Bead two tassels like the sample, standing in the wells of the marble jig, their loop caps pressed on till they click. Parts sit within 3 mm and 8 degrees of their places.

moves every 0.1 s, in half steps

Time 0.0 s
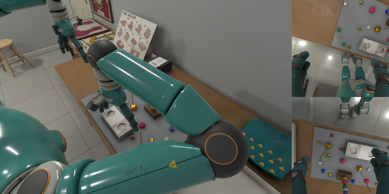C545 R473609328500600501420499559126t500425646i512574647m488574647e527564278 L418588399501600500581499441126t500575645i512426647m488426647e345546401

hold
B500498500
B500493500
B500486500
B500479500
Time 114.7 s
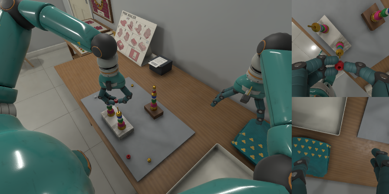C545 R576609334500600501419499559126t500425646i512574647m488574647e555573266 L468613349500600500599500490008t500514629i512489630m488489630e400540377

L499516499
L499530499
L500532500
L500528500
L500530500
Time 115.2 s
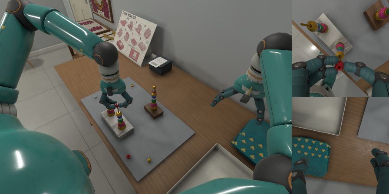C545 R576609334500600501419499559126t500425646i512574647m488574647e555573266 L467620349500600500599500490008t500514629i512489630m488489630e401542378

L500534500
L500538500e511508502
L500538500500502500500t500499499
L500522500t500499500i500501500m500501500
L500506500500500500500t500501500i500499500m500499500
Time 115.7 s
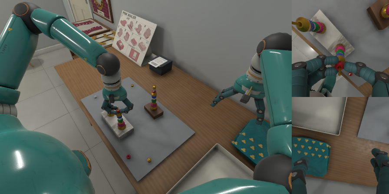C545 R576609334500600501419499559126t500425646i512574647m488574647e555573266 L468628349500600500599500489009t500514629i512488631m488489630e404545380

Lt500502500i500498500m500498500
Lt500504500i500496500m500496500
Lt500504500i500496500m500496500
Li500496500m500496500
Lt500501500i500497500m500497500
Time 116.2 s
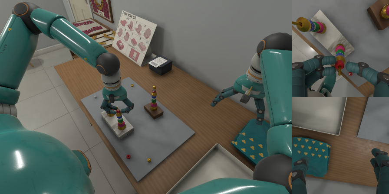C545 R576609334500600501419499559126t500425646i512574647m488574647e555573266 L468627349500600500599500489017t500519629i512484631m488484630e404545380

L500488500
L500472500
L500448500
L501426499
L508444480
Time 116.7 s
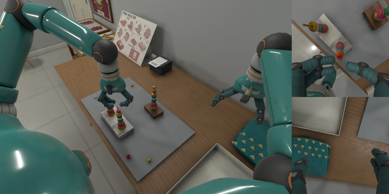C545 R576609334500600501419499559126t500425646i512574647m488574647e555573266 L468615349500600500599500489019t500519629i512482631m488483630e401542378

L515490451e530482476
L522534425e560490470
L528560409e579500467
L530576405e589510462
L527586408e593518457
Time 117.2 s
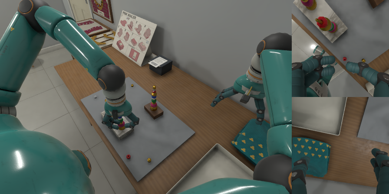C545 R576609334500600501419499559126t500425646i512574647m488574647e555573266 L474628327499600500599501489019t500519629i512482631m488482630e417540370

L520592421e587526458
L517596437e580536462
L511586458e561536472
L508562480
L503534494
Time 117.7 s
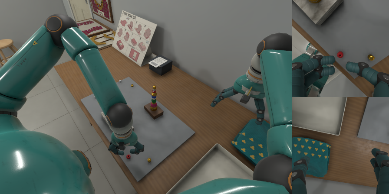C545 R576609334500600501419499559126t500425646i512574647m488574647e555573266 L478648315499600500599501489019t500519629i512482631m488482630e436548361

L500512500
hold
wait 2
L500502500
L500514500
L500530500
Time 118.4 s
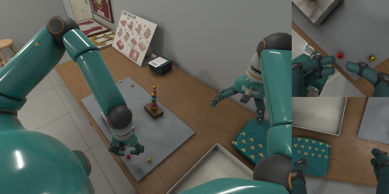C545 R576609334500600501419499559126t500425646i512574647m488574647e555573266 L478650315500600500599500489019t500519629i512482631m488482630e437550361

L501546501
L500554503t500495500i500504500m500504500
L500544500t500494500i500505500m500505500
L500526500i500505500m500505500
L500512500t500496500i500505500m500505500
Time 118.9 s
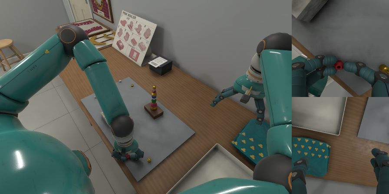C545 R576609334500600501419499559126t500425646i512574647m488574647e555573266 L478661315500600500599500489010t500514629i512486631m488486630e442556360

Lt500502500i500505500m500505500
Lt500501500i500501500m500501500
Lt500499499i500501499m500500499
Lt500498499
Lt500497499i500501500m500501500
hold
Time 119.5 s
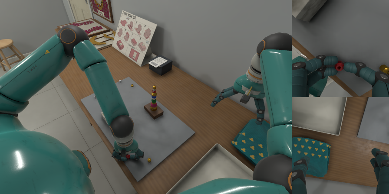C545 R576609334500600501419499559126t500425646i512574647m488574647e555573266 L478662315500600500599500490009t500514628i512488630m488488630e442556360

hold
L500488500
L499468501
L499436504e469460507
L496410510i500503499m500503499e455448511
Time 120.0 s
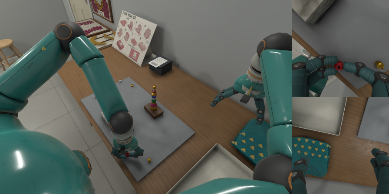C545 R576609334500600501419499559126t500425646i512574647m488574647e555573266 L478655316500600500599500489008t500513629i512488631m488488631e438552361

L490392523e437444521
L482384538e422450532
L473388556e408458538
L465400574499500501500e400470544
L458420591e395484547
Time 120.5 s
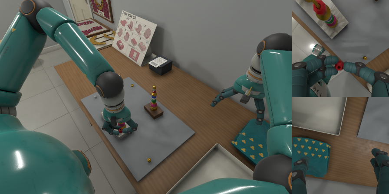C545 R576609334500600501419499559126t500425646i512574647m488574647e555573266 L472626328500600500599500489008t500513629i512488631m488489630e416540370

L452438603e393496546
L447456611e394508545
L444464614e398516537
L446474613e405522530
L450482606e419526524
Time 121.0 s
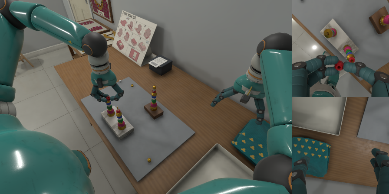C545 R576609334500600501419499559126t500425646i512574647m488574647e555573266 L458614357500600499599500489008t500513629i512488631m488489630e388542381

L464492578e444518514
L477504546
L491508522
hold
hold
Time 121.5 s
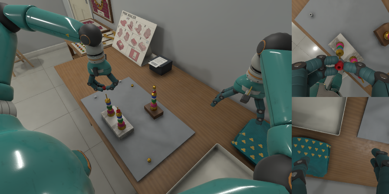C545 R576609334500600501419499559126t500425646i512574647m488574647e555573266 L452613369500600499599500489008t500513629i512488631m488489630e379545383

hold
hold
L500512497
L498526496
L498530496
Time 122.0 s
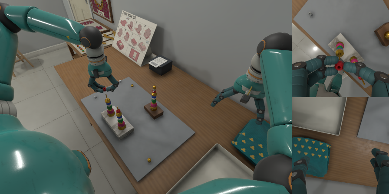C545 R576609334500600501419499559126t500425646i512574647m488574647e555573266 L452615369500600500599500489008t500513629i512488631m488489630e380546383

L499528499
L500530500
L500534500
L500538500
L499538499t500499500i500502499m500502499
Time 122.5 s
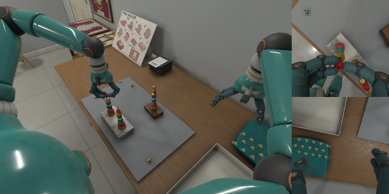C545 R576609334500600501419499559126t500425646i512574647m488574647e555573266 L452624368500600500599500489008t500513629i512488631m488489630e381549385

L500522500i500501500m500501500
Lt500501500i500499500m500499500
Lt500502500i500498500m500498500
Lt500503500i500496500m500496500
L500498500t500504500i500496500m500496500
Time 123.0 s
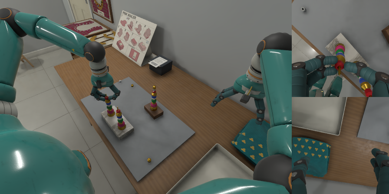C545 R576609334500600501419499559126t500425646i512574647m488574647e555573266 L452627368500600500599500489012t500516629i512486631m488487631e382550386

Li500496500m500496500
hold
hold
L500480500m500499500e500486492
L500458500t500498500i500501500m500501500
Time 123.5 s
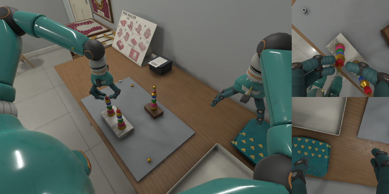C545 R576609334500600501419499559126t500425646i512574647m488574647e555573266 L452624368500600500599500489019t500519629i512483631m488483631e382549385

L500436500i500502500
L495432506
L476472529m500501500
L454526556
L438566574e438540514
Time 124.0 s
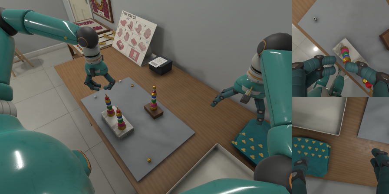C545 R576609334500600501419499559126t500425646i512574647m488574647e555573266 L446619376500600500599500489015t500517629i512484631m488484631e374549385

L433580580e435544511
L433586580e440550510
L433588580e445550507
L434586578e455540502
L438580574
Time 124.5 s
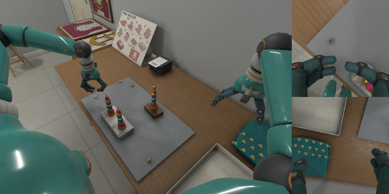C545 R576609334500600501419499559126t500425646i512574647m488574647e555573266 L429640396500600499599500489015t500517629i512484631m488484631e358561387

L453560555
L469538534501500501500
L485518516
hold
hold
hold
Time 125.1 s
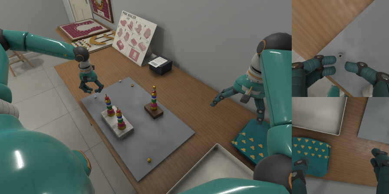C545 R576609334500600501419499559126t500425646i512574647m488574647e555573266 L422649404500600500599500489015t500517629i512484631m488484631e354565387

hold
hold
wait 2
L503514500
L503530500
L500548500
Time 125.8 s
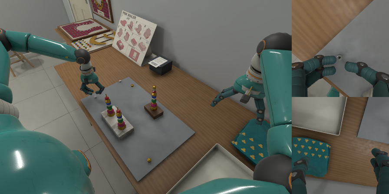C545 R576609334500600501419499559126t500425646i512574647m488574647e555573266 L422652404500600500599500489015t500517629i512484631m488484631e355566387

L500556500t500497500i500504500m500504500
L500544500t500496500i500505500m500505500
L500526500t500496500i500505500m500505500
L500512500t500496500i500505500m500505500
Lt500497500i500505500m500505500
